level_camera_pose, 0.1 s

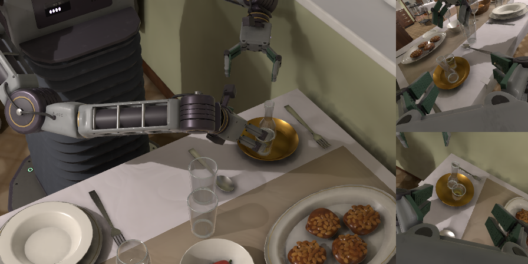R 104 1092 1134, 50 69 52, 72 1 -70, 112. L 126 1110 1356, -15 47 -87, -99 -1 17, 112. Camera 1245, -1 70 72, 100 1 0
R526773533550569552572501430112 L532777589485547413401499517112

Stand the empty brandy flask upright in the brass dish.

done
